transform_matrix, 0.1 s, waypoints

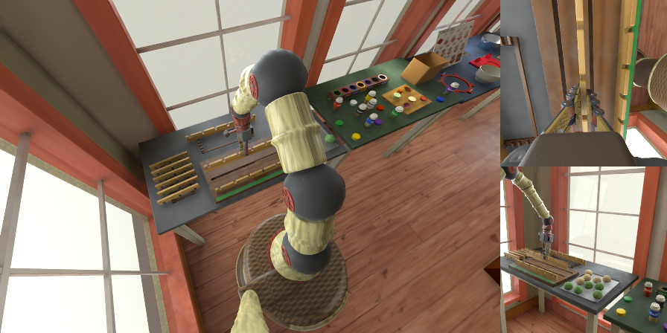R 568 -35 908, -11 -1 -99, -99 -4 11, 10. Base. Camera 41 164 1726, 46 -20 -87, -39 -92 0
matrix: 0.039 -0.993 -0.114 0.568 -0.999 -0.039 -0.006 -0.035 0.002 0.114 -0.993 0.908; gripper: 0.010
base: 0.000 0.000 0.000

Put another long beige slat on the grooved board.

matrix: 0.044 -0.989 -0.139 0.538 -0.999 -0.043 -0.010 -0.041 0.003 0.139 -0.990 0.908; gripper: 0.000
